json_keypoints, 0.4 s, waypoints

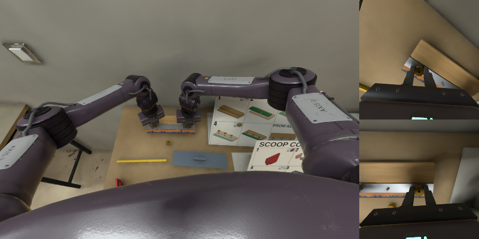R 480 -102 881, 0 0 -100, -7 -100 0, 25. L 506 66 883, 0 0 -100, 35 -94 0, 23. Base. Head -8 60. Camera 124 -10 1583, 49 -7 -87, -14 -99 0
{"right": {"points": [480.0, -102.2, 1001.2, 481.1, -79.9, 881.2, 478.1, -124.4, 881.2]}, "left": {"points": [506.4, 65.8, 1002.7, 513.9, 45.9, 882.6, 499.0, 86.3, 882.7]}, "base": [0.0, 0.0, 0.000], "head": [-0.142, 1.048]}

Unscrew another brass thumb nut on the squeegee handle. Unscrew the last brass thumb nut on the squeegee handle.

{"right": {"points": [480.1, -101.5, 1002.5, 467.8, -90.8, 882.5, 491.8, -112.8, 882.5]}, "left": {"points": [506.8, 65.0, 1001.8, 522.2, 59.9, 881.8, 490.9, 70.4, 881.8]}, "base": [0.0, 0.1, 0.000], "head": [-0.144, 1.047]}
